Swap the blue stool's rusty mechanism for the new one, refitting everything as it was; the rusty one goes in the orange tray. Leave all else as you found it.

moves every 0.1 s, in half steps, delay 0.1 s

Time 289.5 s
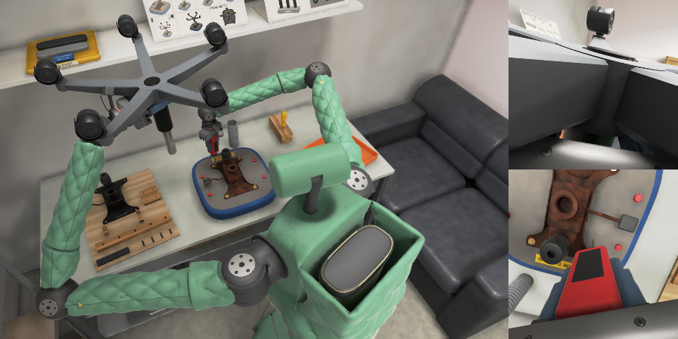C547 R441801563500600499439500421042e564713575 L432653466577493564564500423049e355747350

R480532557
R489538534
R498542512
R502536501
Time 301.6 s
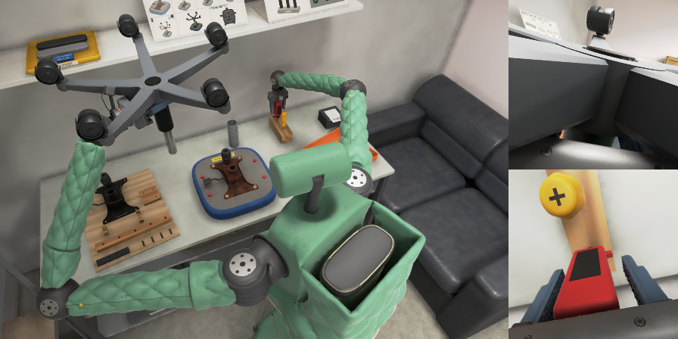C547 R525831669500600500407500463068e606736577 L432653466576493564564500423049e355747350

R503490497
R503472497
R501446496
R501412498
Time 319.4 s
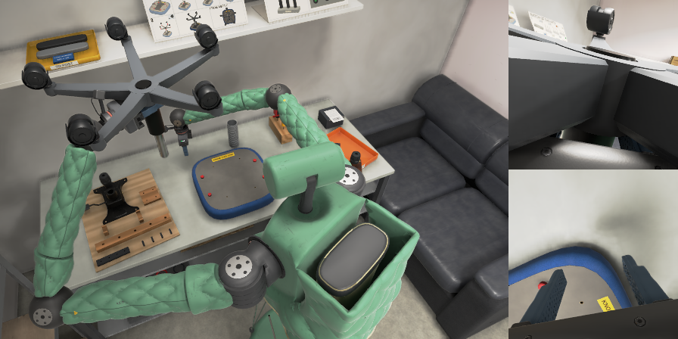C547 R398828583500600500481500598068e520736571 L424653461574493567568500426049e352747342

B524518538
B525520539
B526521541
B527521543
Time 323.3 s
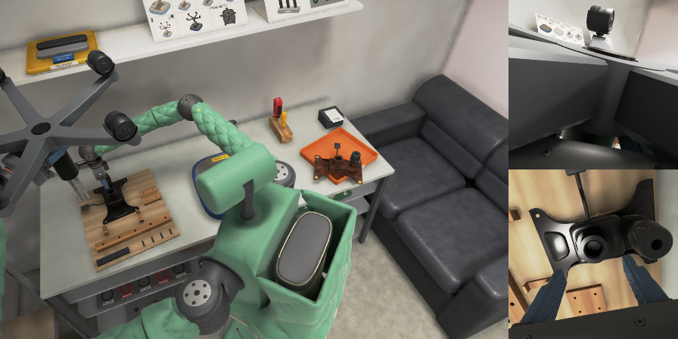C547 R309829530500600500452500588068e429736557 L371654420548493587588500452049e341747285

R502568501 L504488501
R504574501
R504568501500500500497
R505556504
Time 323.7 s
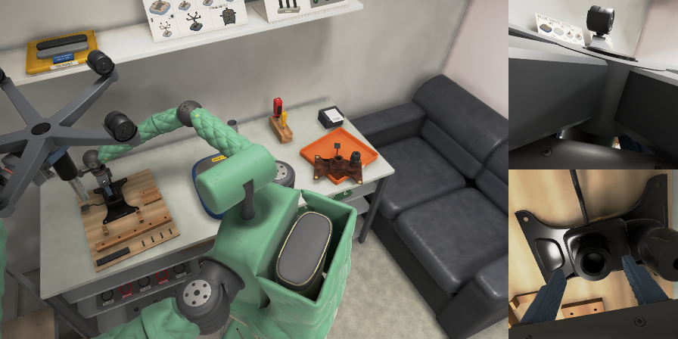C547 R309843530500600500452500588068e427744555 L371654419548493587588500452049e341747285

R503538500
R503518500
hold
hold
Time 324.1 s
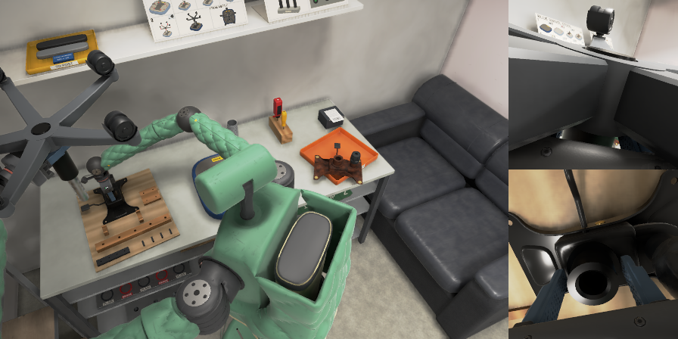C547 R309852530500600500452500588065e426749554 L371654419548493587588500452049e341747285

R504496501502500501460
R504496501502500501460
R503496502500500500460
R503496502500500500490
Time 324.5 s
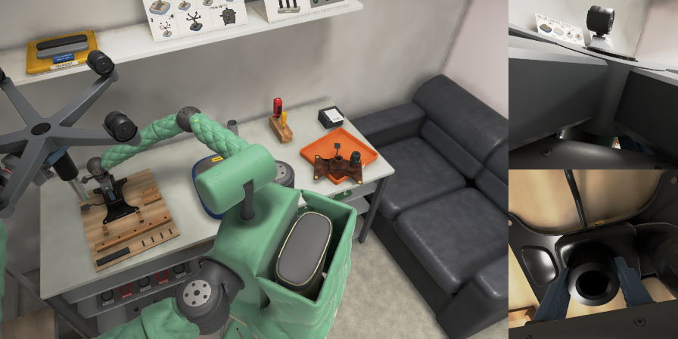C547 R309853530500600500452500588050e426749554 L371654419548493587588500452049e341747285

R504496501500500500490
R504496501500500500490
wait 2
R503494500
R503482500
R503468500
R502450501e489486489
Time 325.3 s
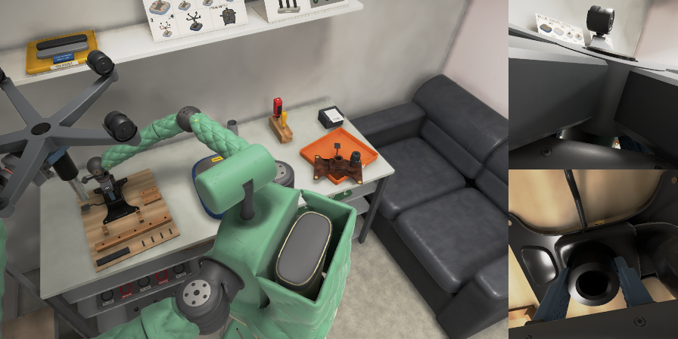C547 R309852530501600500452501588050e426749554 L370654420548493587588500452049e341747285

R502438501502500504500
R502426501
R503440500
R502464501
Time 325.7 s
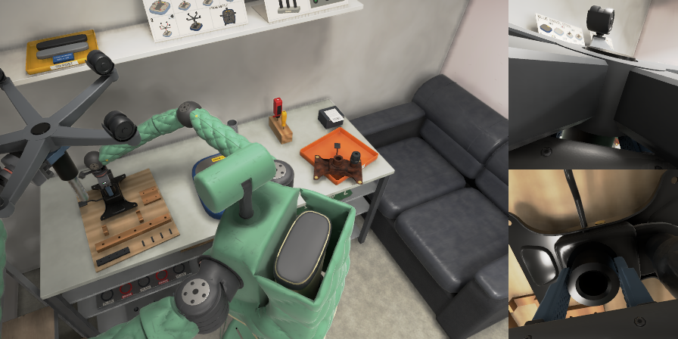C547 R309843530501600499452501588050e428744555 L371654419548493587588500452049e341746284

hold
hold
hold
R503482502505500504500
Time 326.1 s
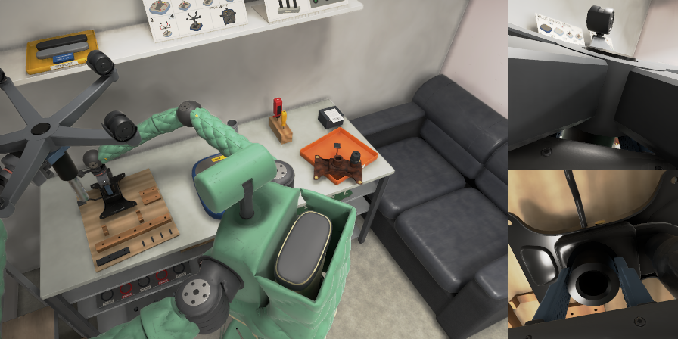C547 R309842530501600499452502588050e428743555 L370654420548493587588500452049e341746284

R504482501
R511480493505498504500
R522478482503496502500
R536470467503492502500
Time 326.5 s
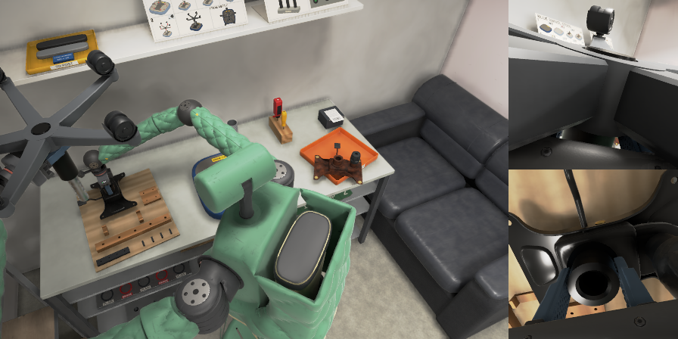C547 R310841529500600500451500587050e428742556 L371654419548493587588500452049e341746284

R553464453503488502500
R565458437502484501500
R573454430502482501500e513482510
R577454426502482501500e515476510
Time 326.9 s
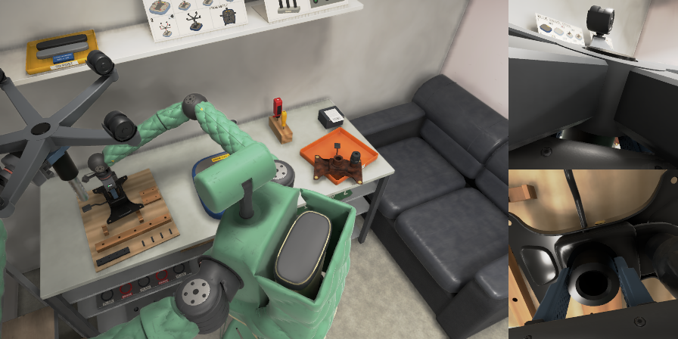C547 R321836518500600500443500582050e434737560 L371654420548493587588500452049e341746284

R580454425503482502500e514478508
R578454424502482504500e511480506
R578454424500482503500e506480502
R581454424502480501500e504480501
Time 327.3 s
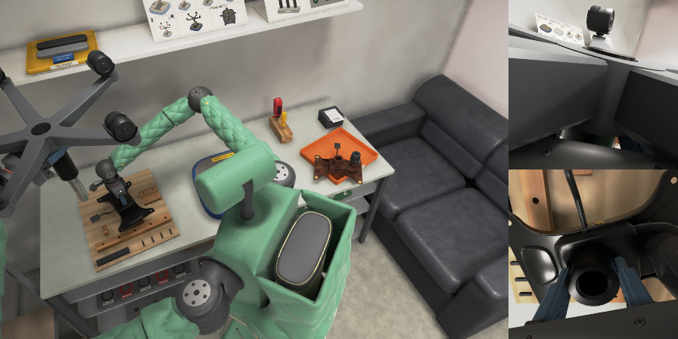C547 R337829502500600500433500574050e440731564 L371654419548493587588500452049e341747284

R581452424502480501500e501482498
R576454427500482503500e501482498
R568458434500484503500e498484496
R556464445502486504500e493486492
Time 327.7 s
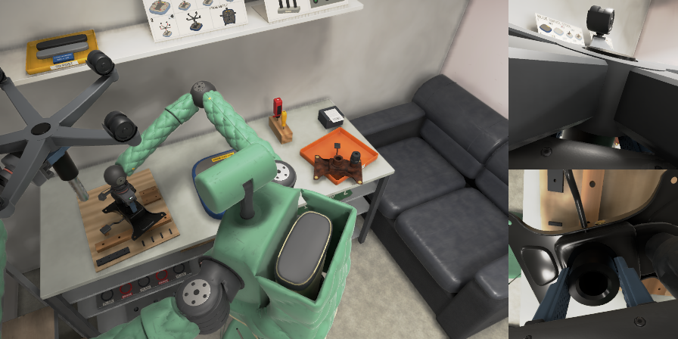C547 R354822486500600500423500564050e443726566 L371654419548493587588500452049e341747284

R540472463502492504500e492494494
R525478479500496503500e491496493
R512482492e491498493
Re488504493
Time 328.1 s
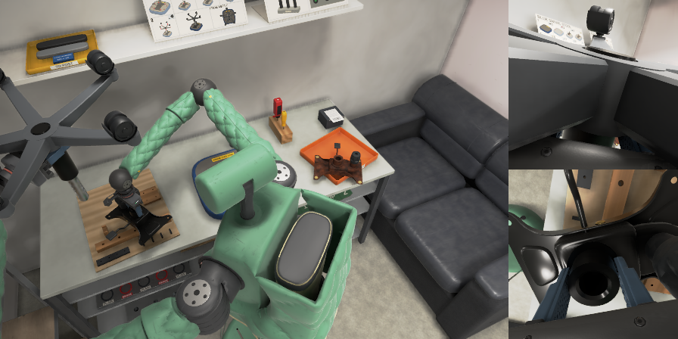C547 R361819479500600500420500560050e444723566 L371654419548493587588500452049e341747285

hold
hold
R504486501502498504500 B499499497
B496495487
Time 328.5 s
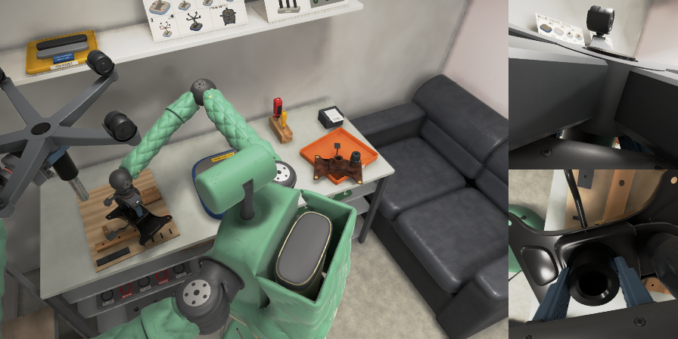C547 R361819479500600500420500560050e444723566 L371654420548493587587500452049e341747285

R503486502502500504500 B491490473
B486485460
B481481447
B478478436
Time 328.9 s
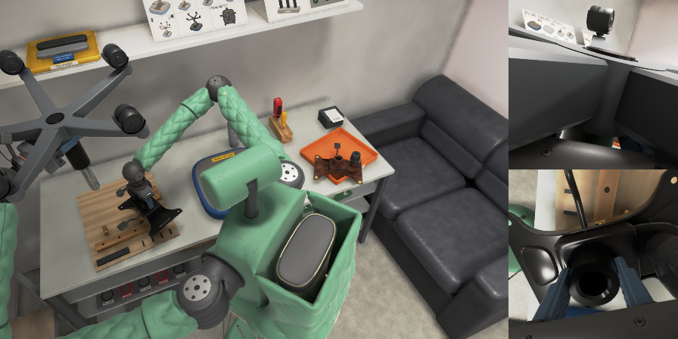C547 R374819493500600500425500566050e462723572 L378654433556493583583500444049e339746299

B475475429
B474474427
B473473424
B475474428
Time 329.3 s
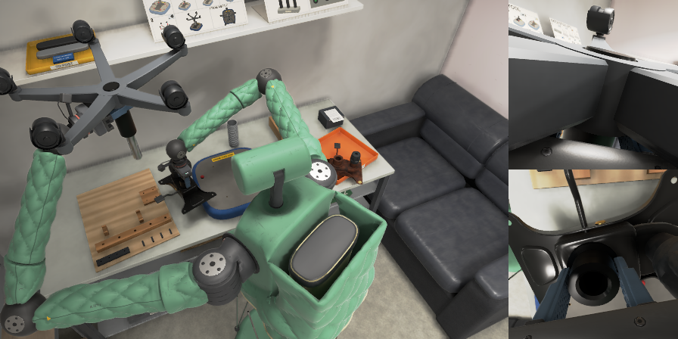C547 R415819523500600500441500581050e514722581 L408653464572494569569500427049e337746339

B477476434
B480478440
B484482451
B488487464
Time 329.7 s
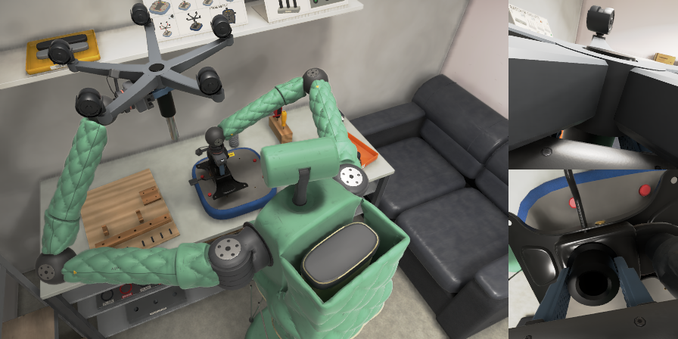C547 R450819540500600500456500590050e563723580 L432654483583493556556500417049e344747376

B492492477
R499486496502500502500
R495486495
R494486497504500502500
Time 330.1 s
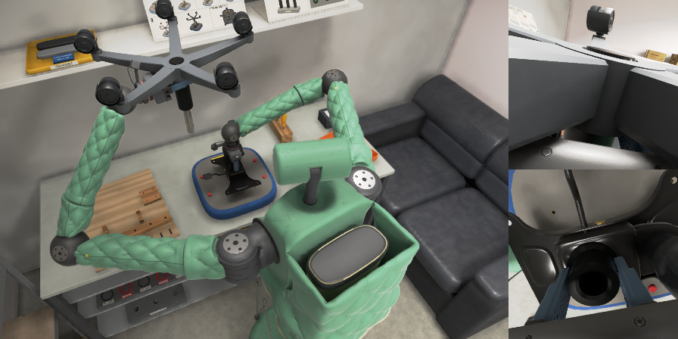C547 R467819546500600499463501593050e582723577 L445654490587494549549500413049e348747390

Re490500501
hold
R510484499504500502500
hold
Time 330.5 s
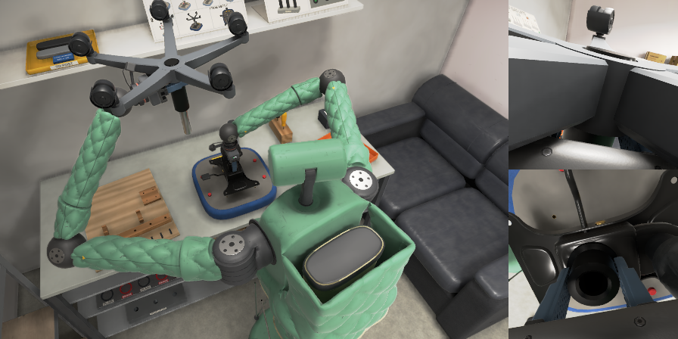C547 R465819545500600500462500593050e582723577 L442654490587493550550500413049e348747390

hold
hold
hold
R500498498 L504490499
